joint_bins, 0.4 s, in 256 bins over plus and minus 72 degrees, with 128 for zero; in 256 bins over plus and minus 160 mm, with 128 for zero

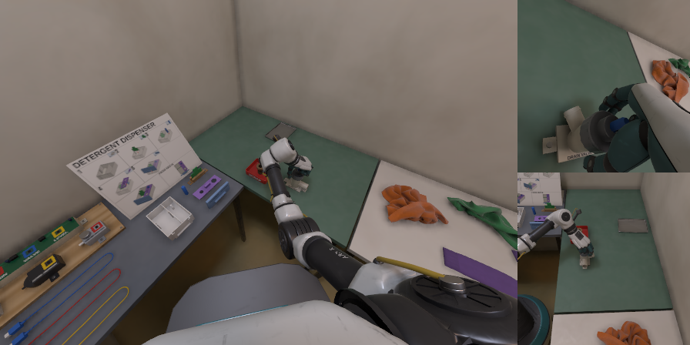R joints 32 -6 64 -41 -91 81, 547 -285 92, 0 0 -100, 16 -99 0, 64, tips 15 8 125, 24 86 125, 6 86 125, -10 40 66, -21 39 60. Torso joints 421. Base. Camera 72 -16 719, 63 -11 -77, -17 -98 0

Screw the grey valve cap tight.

113 134 155 153 150 69 124 128 136 128 128 118 128 128 118 128 128 128 128 128 128 128 128 128 128 128
